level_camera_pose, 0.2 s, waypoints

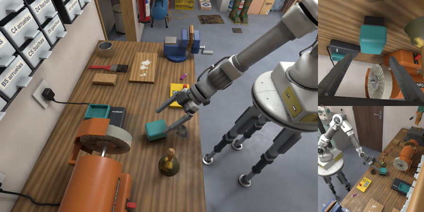R 13 516 321, -71 67 -21, 29 0 -96, 80. Camera 627, 0 80 60, 100 0 0
R503629330429567479529500404080

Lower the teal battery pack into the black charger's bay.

R502634330429567478529500404080
